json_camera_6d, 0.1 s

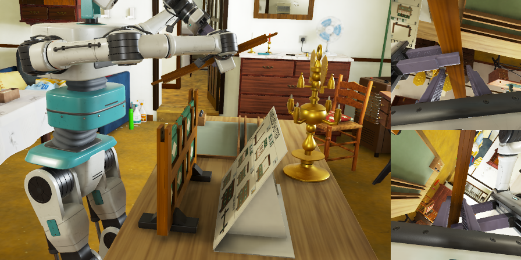R 66 -248 1441, -9 -1 100, -39 -92 -4, 25. L 107 -276 1443, 71 70 8, -10 -1 99, 55. Base. Camera 546, 3 -96 -29
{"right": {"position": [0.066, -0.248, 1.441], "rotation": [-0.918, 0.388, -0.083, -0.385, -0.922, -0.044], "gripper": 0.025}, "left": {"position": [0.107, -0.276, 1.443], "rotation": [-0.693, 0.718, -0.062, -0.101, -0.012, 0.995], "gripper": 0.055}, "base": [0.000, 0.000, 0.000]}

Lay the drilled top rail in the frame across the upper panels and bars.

{"right": {"position": [0.063, -0.248, 1.438], "rotation": [-0.914, 0.394, -0.092, -0.392, -0.919, -0.041], "gripper": 0.000}, "left": {"position": [0.091, -0.292, 1.442], "rotation": [-0.694, 0.718, -0.062, -0.100, -0.010, 0.995], "gripper": 0.055}, "base": [0.000, 0.000, 0.000]}
